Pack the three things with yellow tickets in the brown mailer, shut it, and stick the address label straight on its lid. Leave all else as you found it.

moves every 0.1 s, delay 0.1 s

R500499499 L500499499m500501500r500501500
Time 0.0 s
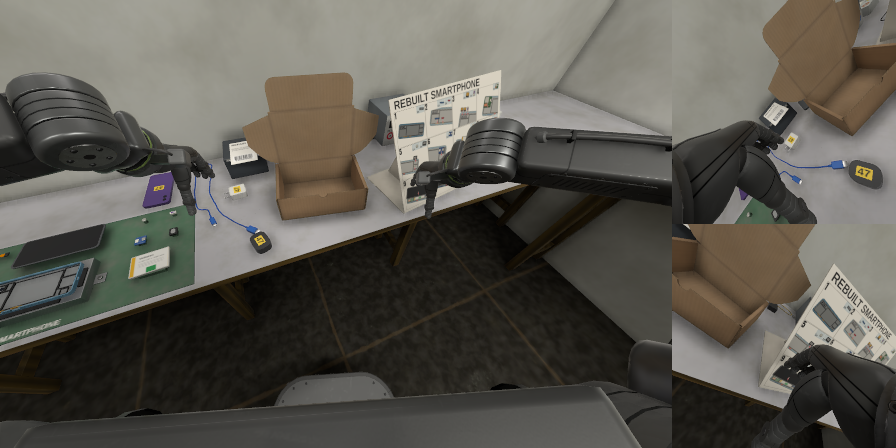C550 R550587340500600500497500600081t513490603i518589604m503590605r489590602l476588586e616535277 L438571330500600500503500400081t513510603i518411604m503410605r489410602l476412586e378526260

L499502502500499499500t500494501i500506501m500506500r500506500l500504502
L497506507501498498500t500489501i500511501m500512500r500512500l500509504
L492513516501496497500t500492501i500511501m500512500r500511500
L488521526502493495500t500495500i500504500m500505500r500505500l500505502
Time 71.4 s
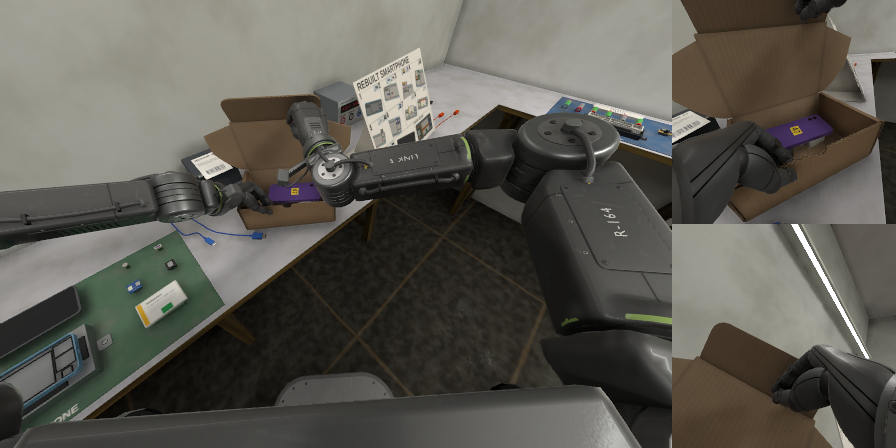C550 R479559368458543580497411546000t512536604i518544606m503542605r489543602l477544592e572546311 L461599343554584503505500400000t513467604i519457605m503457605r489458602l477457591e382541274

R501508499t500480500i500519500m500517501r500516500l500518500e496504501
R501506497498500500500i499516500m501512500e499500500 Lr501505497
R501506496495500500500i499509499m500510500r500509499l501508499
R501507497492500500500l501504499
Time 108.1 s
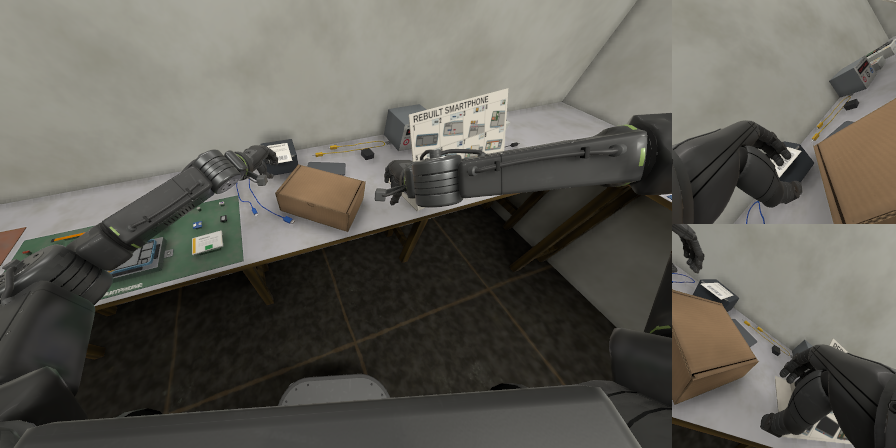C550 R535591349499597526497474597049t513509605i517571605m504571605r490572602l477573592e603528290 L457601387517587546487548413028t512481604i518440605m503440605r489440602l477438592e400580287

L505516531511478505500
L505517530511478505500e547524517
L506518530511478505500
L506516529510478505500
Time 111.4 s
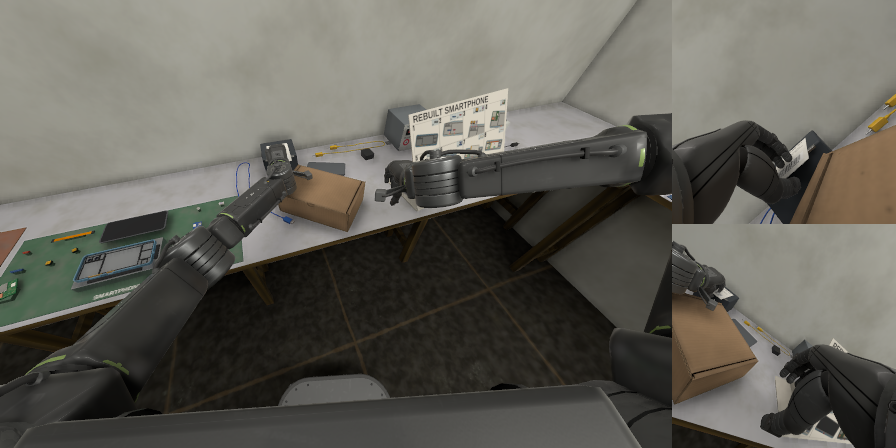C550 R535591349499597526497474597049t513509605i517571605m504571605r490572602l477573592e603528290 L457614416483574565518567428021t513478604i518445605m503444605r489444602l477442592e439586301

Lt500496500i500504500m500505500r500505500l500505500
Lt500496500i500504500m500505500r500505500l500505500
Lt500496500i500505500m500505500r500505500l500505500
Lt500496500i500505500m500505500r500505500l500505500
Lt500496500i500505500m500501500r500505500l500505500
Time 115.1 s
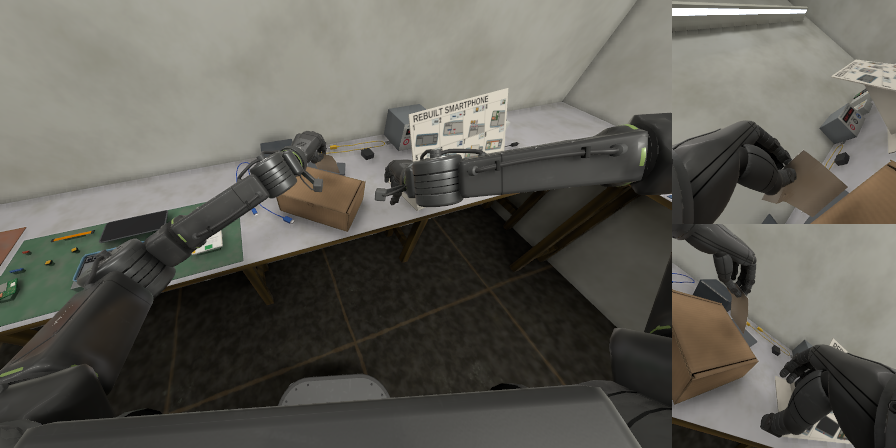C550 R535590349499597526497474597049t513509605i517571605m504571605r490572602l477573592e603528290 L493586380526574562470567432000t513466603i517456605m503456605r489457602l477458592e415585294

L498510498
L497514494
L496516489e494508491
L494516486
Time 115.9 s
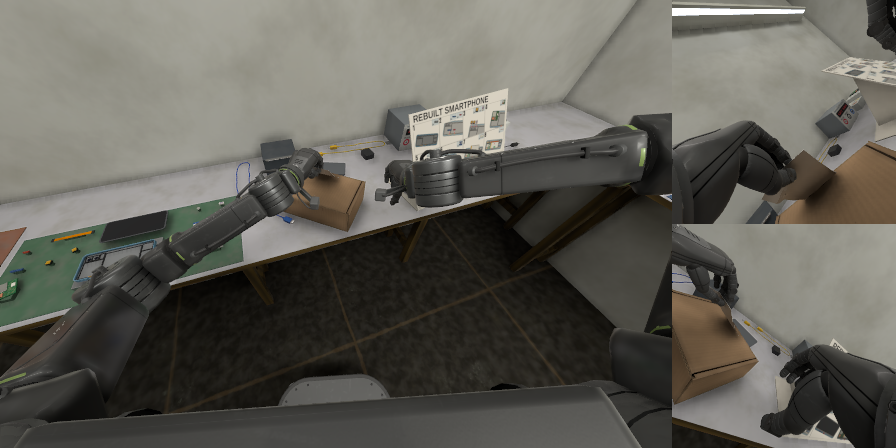C550 R535591350499597526497474597049t513509605i517571605m504571605r490572602l477573592e603528290 L490595374526574562471567432000t513466603i517456605m503456605r489457602l477458592e411591288

L496519487
L496520489
L497520491
L497519492
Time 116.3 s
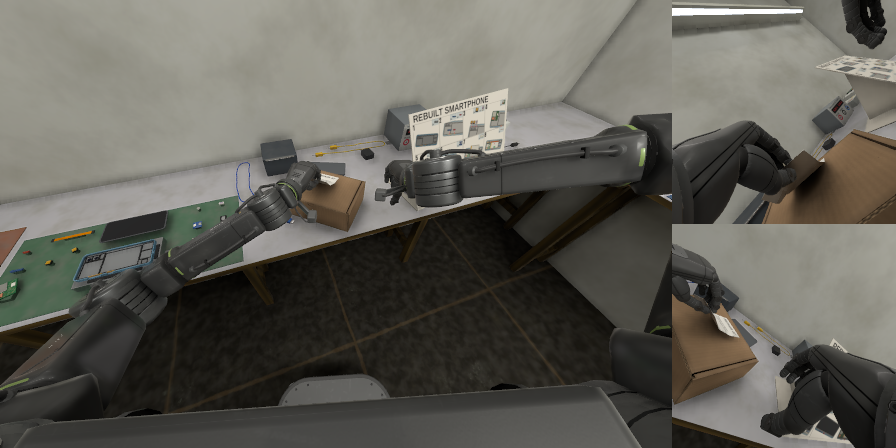C550 R535591350499597526497474597049t513509605i517571605m504571605r490572602l477573592e603528290 L489602371526574562471567432000t513466603i517456605m503456605r489457602l477458592e410596284

L498515494
L498510495t500498500
L499506497t500499500i500501500
Lt500501500i500499500m500499500r500499500l500499500
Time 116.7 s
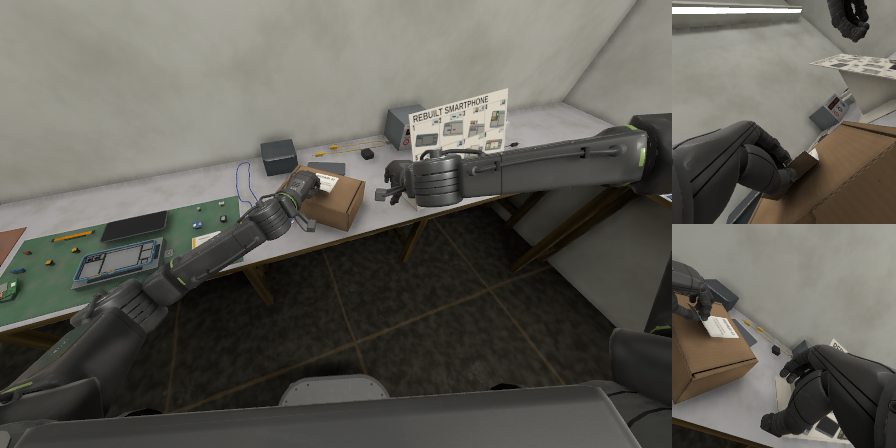C550 R535591350499597526497474597049t513509605i517571605m504571605r490572602l477573592e603528290 L488606369526574562471567432000t513467604i517456605m503456605r489457602l477458592e410598281

Li500498500m500498500l500498500
Lt500502500i500498500m500497500r500498500l500497500
Lt500503500i500497500m500497500r500497500l500497500
Lt500507500i500493500m500493500r500492500l500493500
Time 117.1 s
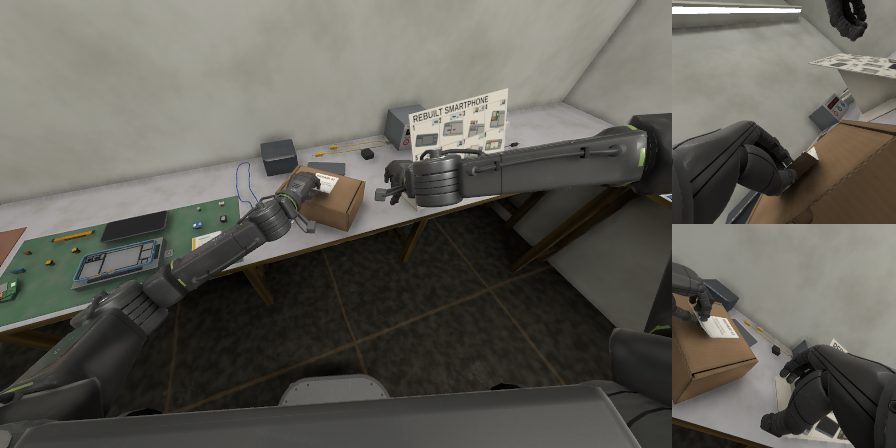C550 R535591350499597526497474597049t513509605i517571605m504571605r490572602l477573592e603528290 L488607369526574562471567432003t513468604i517454605m503453605r489455602l477456592e410598281

Lt500512500i500491500m500491500r500489500l500486500
Lt499512500
Lt499510500i500495500r500494501l500493500
Lt499507501l500497500
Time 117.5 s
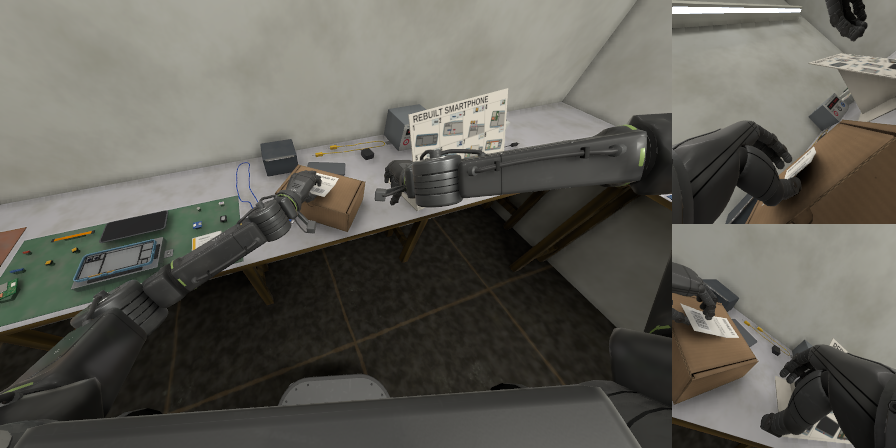C550 R535591350499597526497474597049t513509605i517571605m504571605r490572602l477573592e603528290 L488607369526574562471567432024t513481604i517445605m503444605r489444602l477442592e410598281

L498499496
L497499493i500500501
L495500487t499500500
L493500483t500499500
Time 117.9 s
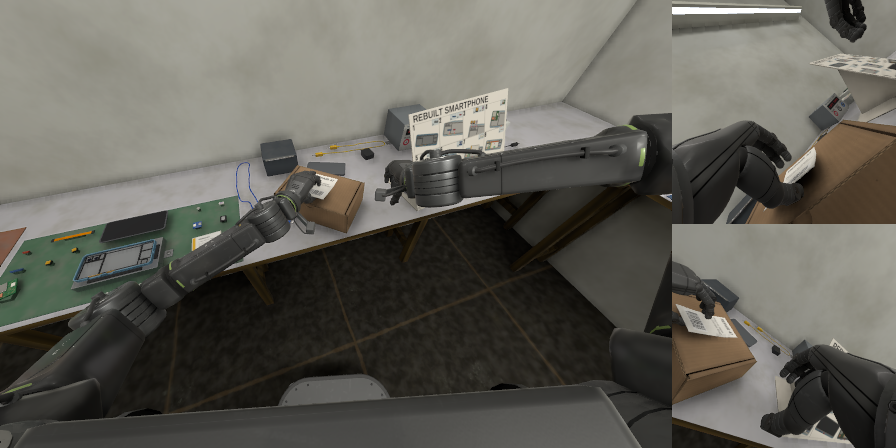C550 R535591349499597526497474597049t513509605i517571605m504571605r490572602l477573592e603528290 L487607368526574562471567432028t512484605i517443606m503444605r489443602l477441592e408598280

L492500479t500498500
L492500479t500498500e486498488
L493500482t500498500e488498491
L495499487t500498500
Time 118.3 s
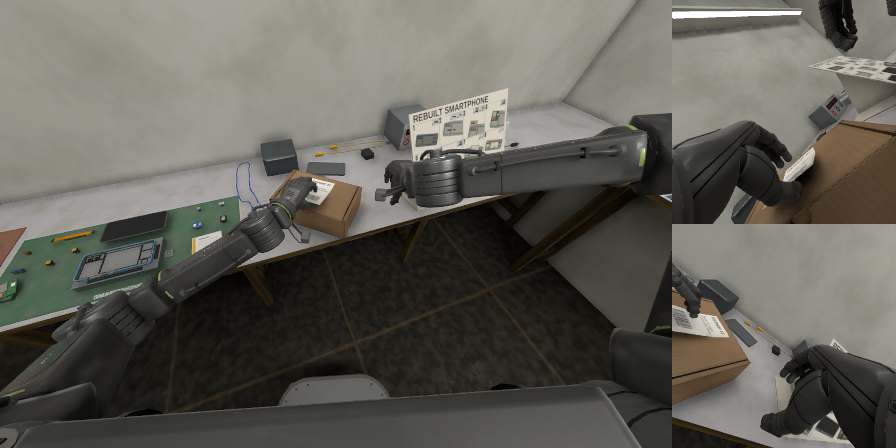C550 R535591350499597526497474597049t513509605i517571605m504571605r490572602l477573592e603528290 L485607361526574562471567432025t512481605i517444606m503444605r489443602l477441592e404599276

L497499492
Lt500499500
hold
hold
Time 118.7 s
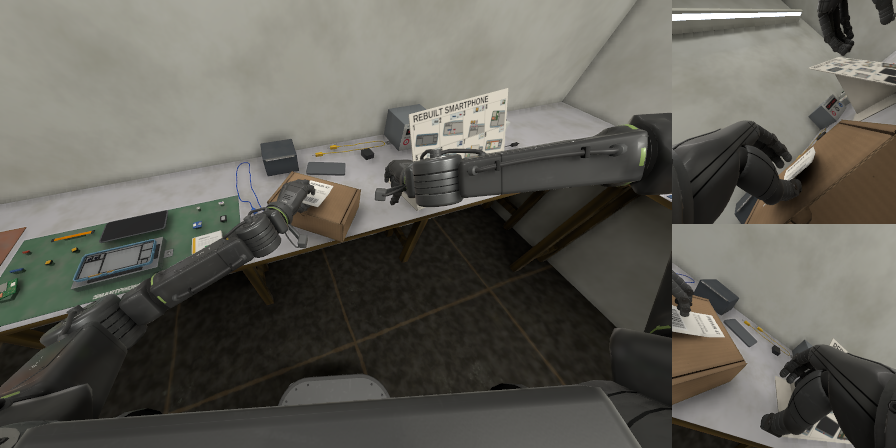C550 R535591350499597526497474597049t513509605i517571605m504571605r490572602l477573592e603528290 L484607360526574562471567432023t513479605i517444606m503444605r489443602l477441592e403598275

L499499496
L498499493
L496498489t500499500
L495498487
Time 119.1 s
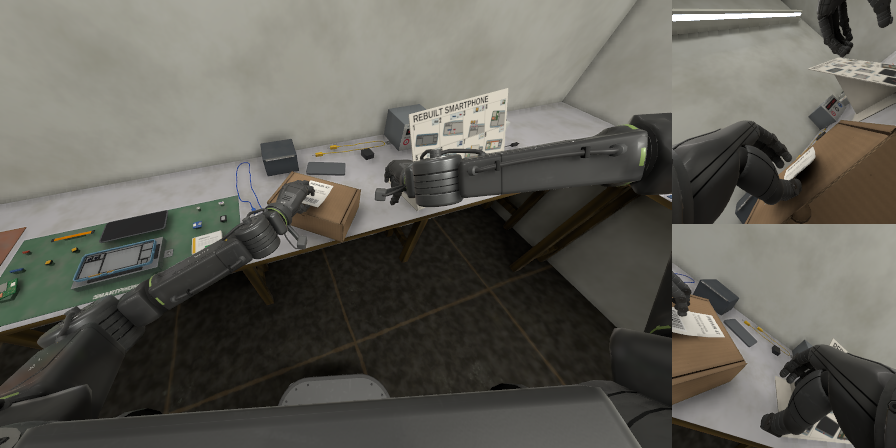C550 R535590350499597526497474597049t513509605i517571605m504571605r490572602l477573592e603528290 L483607358526574562471567432023t513479605i517444606m503444605r489443602l477441592e402598274

L495498488
L496499490
hold
L499500496
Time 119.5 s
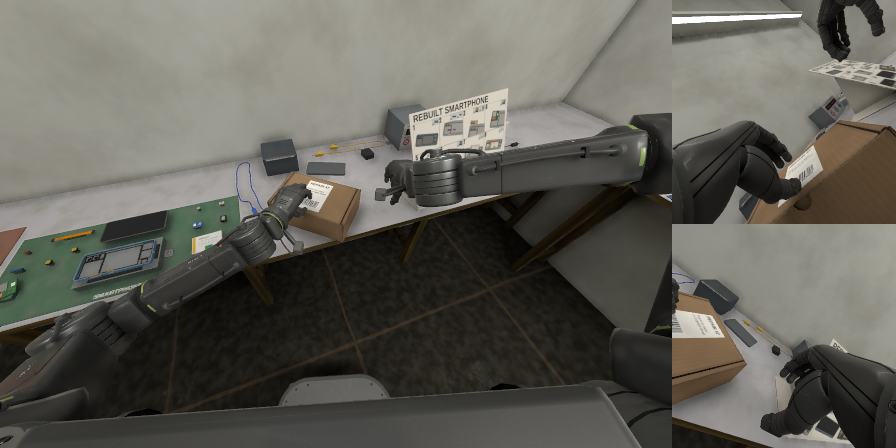C550 R535590350499597526497474597049t513509605i517571605m504571605r490572602l477573592e603528290 L482606355526574562471567432022t513478605i517444606m503444605r489443602l477441592e400598272

hold
hold
hold
L500497500498500501500t500505500i500494500m500494501r500495500l500495500
L500494500494500502500t500509500i500491500m500490501r500491500l500491500
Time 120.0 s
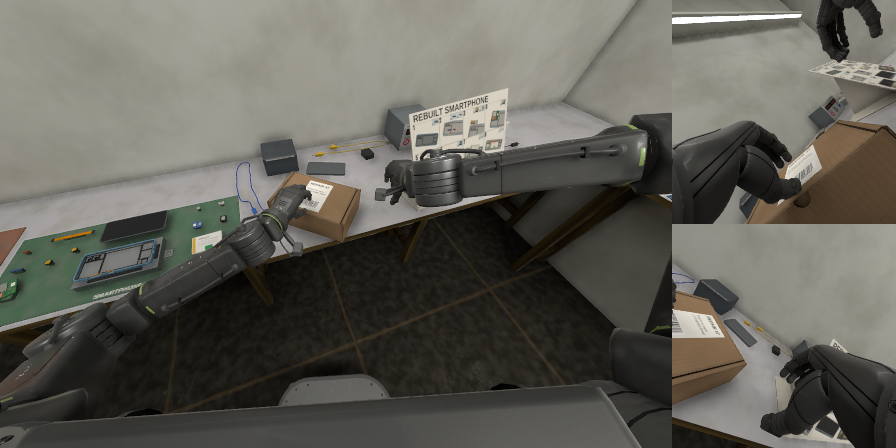C550 R535591350499597526497474597049t513509605i517571605m504571605r490572602l477573592e603528290 L482606355526575561470566431024t513479605i517442606m503443605r489442602l477440592e400598272

L500492502489500504500
L501491504484500506500
L502493507481500508500
L504496510478501509500
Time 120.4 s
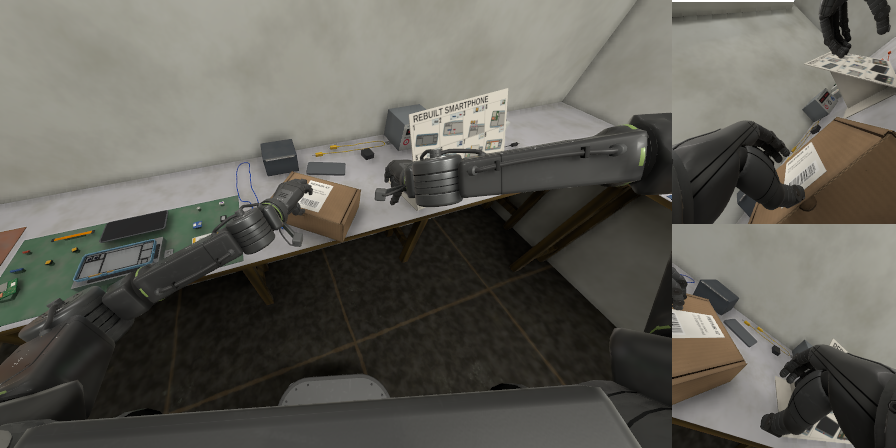C550 R535591350499597526497474597049t513509605i517571605m504571605r490572602l477573592e603528290 L482604356521585549467553422040t513487605i517435606m503434606r489434602l477432592e400591279

L504498513477501509500
L505500514477500509500
L505501515477500509500
L505502515478500509500
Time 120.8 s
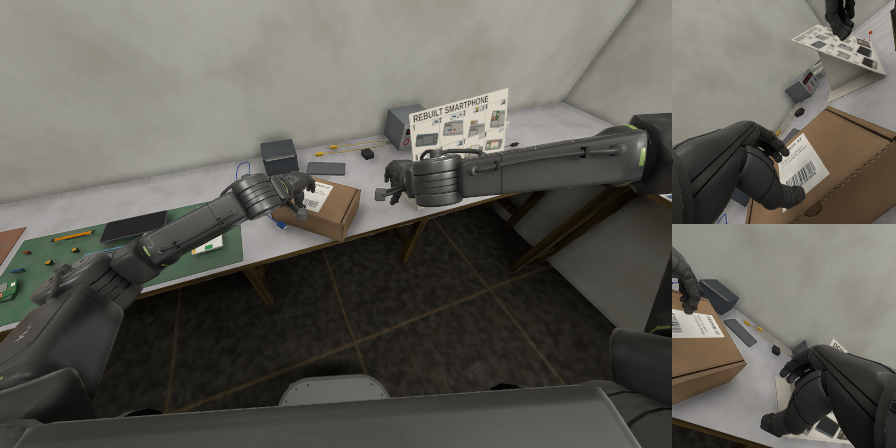C550 R535591350499597526497474597049t513509605i517571605m504571605r490572602l477573592e603528290 L483605360511596525462527411040t513487605i517435606m503434606r489434602l477432592e406583290

L505503514480500509500
L504505512482500507500e524482523
L503508508487500505500
L501509505492500503500
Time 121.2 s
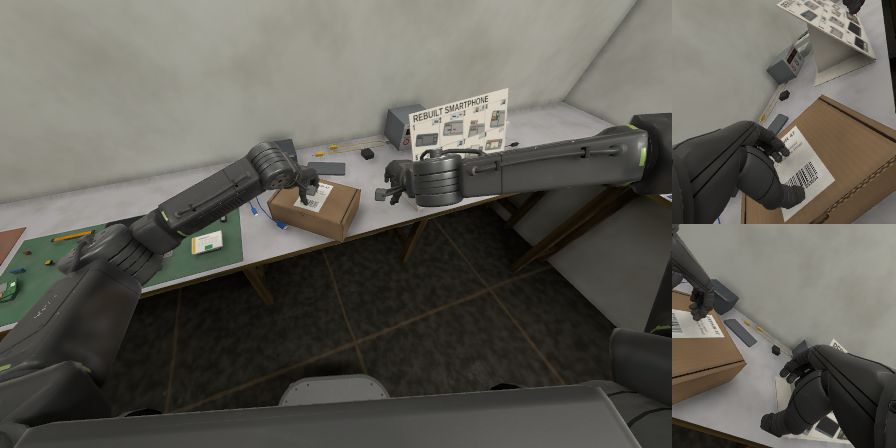C550 R535591349499597526497474597049t513509605i517571605m504571605r490572602l477573592e603528290 L484607364501600503461504408040t513487605i517435606m503434606r489434602l477432592e413577297

L500509502
L499508500
hold
L500502499500500500500
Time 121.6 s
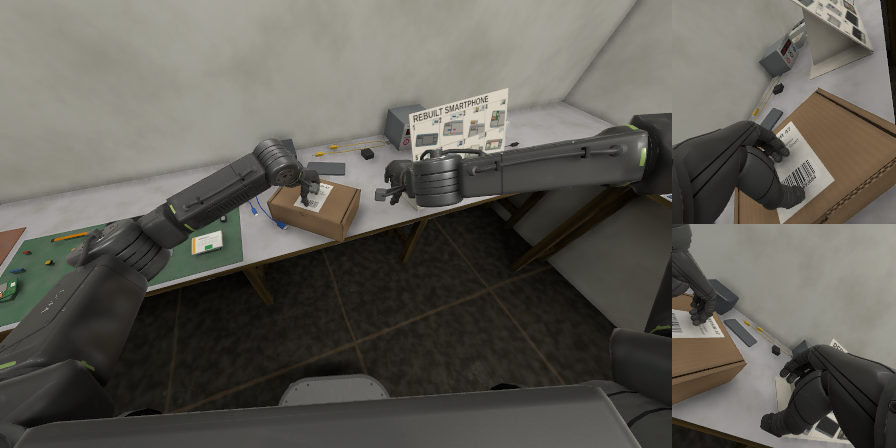C550 R535591349499597526497474597049t513509605i517571605m504571605r490572602l477573592e603528290 L485610365500600500461500408040t513487605i517435606m503434606r489434602l477432592e415577298

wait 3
L500501499m501500500
Li501499499m501500499
hold
L500501499
L501501501
L502501505m500500501
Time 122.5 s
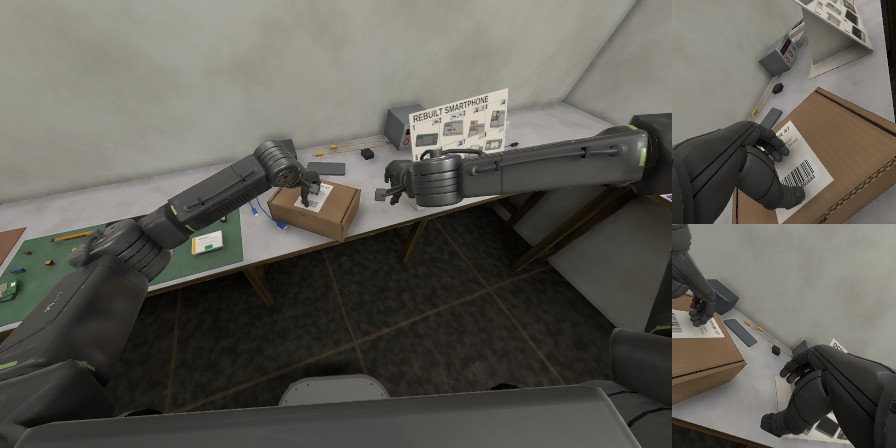C550 R535591350499597526497474597049t513509605i517571605m504571605r490572602l477573592e603528290 L485611365500600500461500408041t513487605i518434605m504434605r489434602l477432592e415578298

L504501510i500500501
L506501515t500499500m499499501
L507501519
L508500520
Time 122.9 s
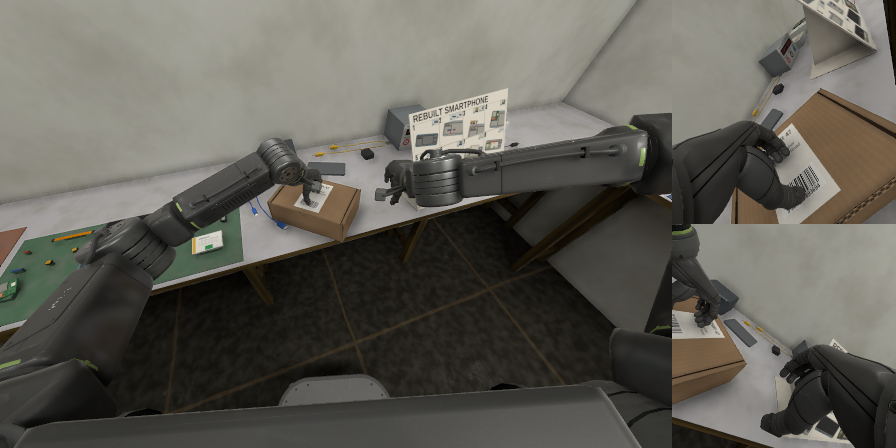C550 R535591350499597526497474597049t513509605i517571605m504571605r490572602l477573592e603528290 L486611368500600500460500408039t513487605i518436605m503435605r489434602l477432592e419577300

L507498518i499497501
L506495515
L503487509i499496500m500498500
L501478502t500502500i500496500m500498500r500498500l500498500
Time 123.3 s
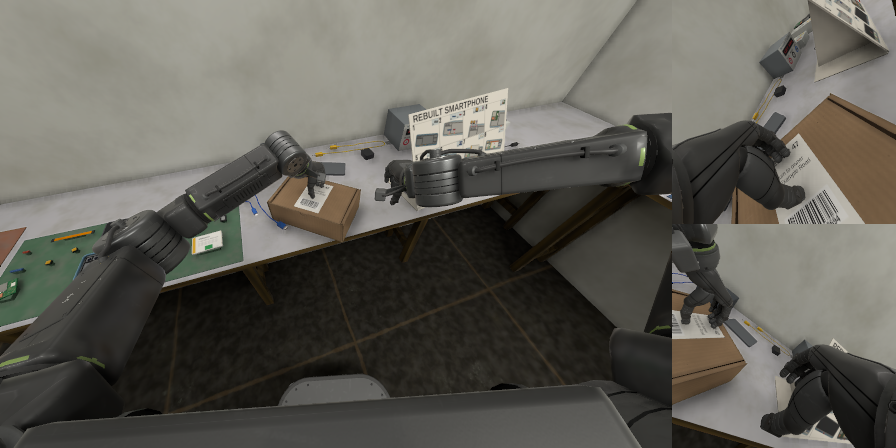C550 R535591350499597526497474597049t513509605i517571605m504571605r490572602l477573592e603528290 L489610374500600500460500408040t513487605i517434606m503434606r489434602l477432592e424575303

L498469493t500508500i501493499m500493500r500493500l500493500
L494463485t500510500i501492500m500491500r500490500l500493500
L490460477
L488461472i500497500l500497499
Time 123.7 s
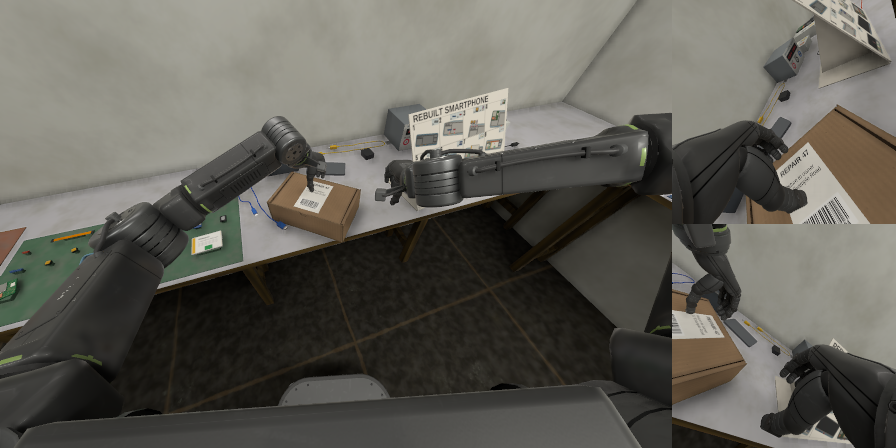C550 R535591349499597526497474597049t513509605i517571605m504571605r490572602l477573592e603528290 L488600372500600500461500408056t513495605i518426606m503426606r489426603l477425592e421571303

L489469474
L492478479
L495488487
L497494493
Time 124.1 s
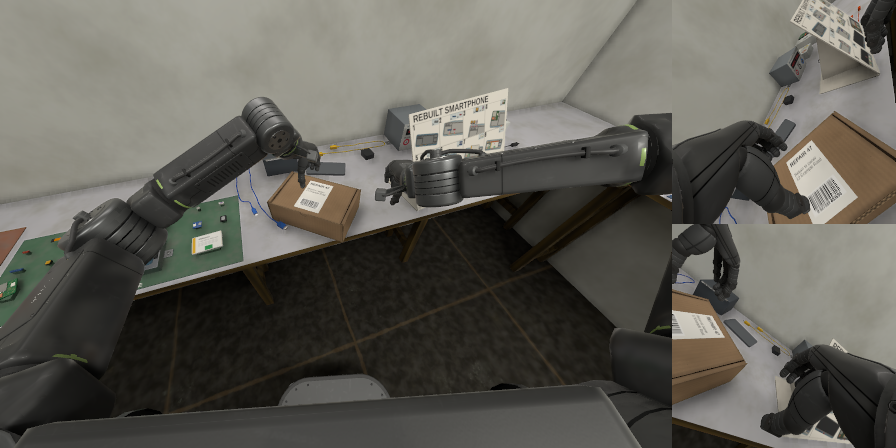C550 R535590349499597526497474597049t513509605i517571605m504571605r490572602l477573592e603528290 L485590364500600501461501408060t513497605i518424606m503424605r489424602l477423591e416569301

hold
hold
hold
hold
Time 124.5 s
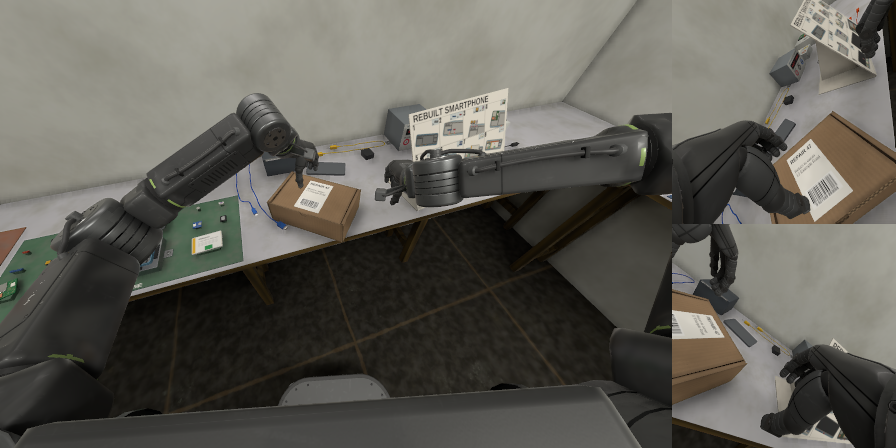C550 R535591349499597526497474597049t513509605i517571605m504571605r490572602l477573592e603528290 L484590364500600500461500408060t513497605i518424606m503424605r489424602l477423591e415569301

hold
hold
hold
hold
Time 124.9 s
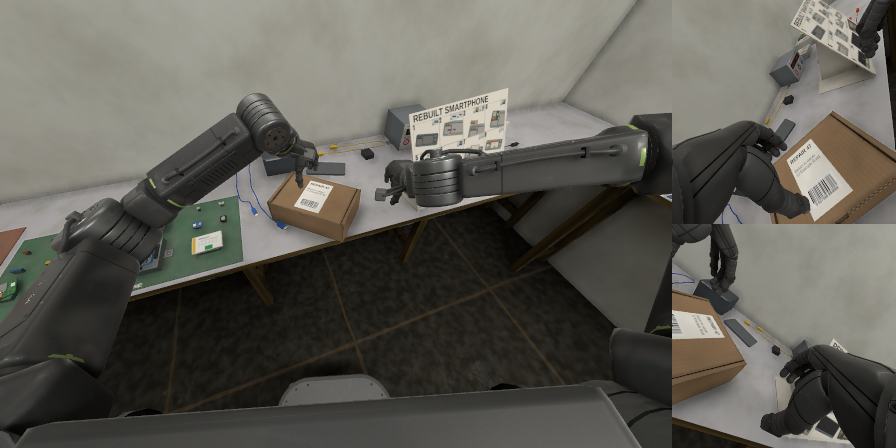C550 R535591349499597526497474597049t513509605i517571605m504571605r490572602l477573592e603528290 L484589364500600500461500408060t513497605i518424606m503424605r489424602l477423591e415569301

hold
hold
hold
hold
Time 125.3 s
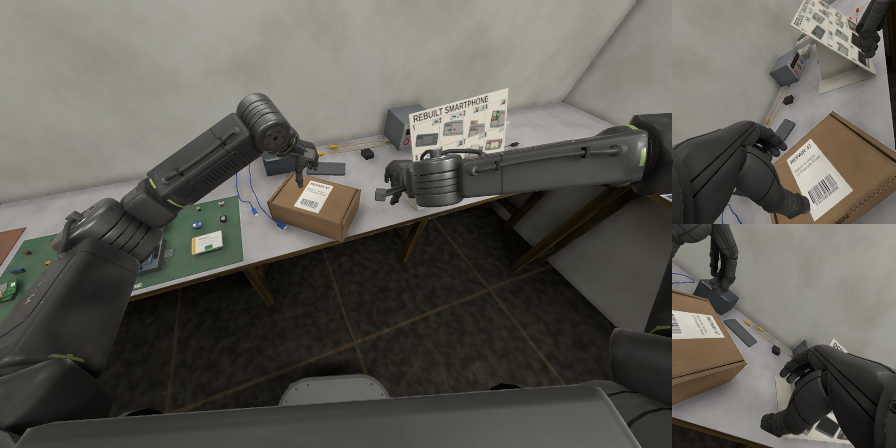C550 R535591349499597526497474597049t513509605i517571605m504571605r490572602l477573592e603528290 L484590364500600500461500408060t513497605i518424606m503424605r489424602l477423591e415569301

done
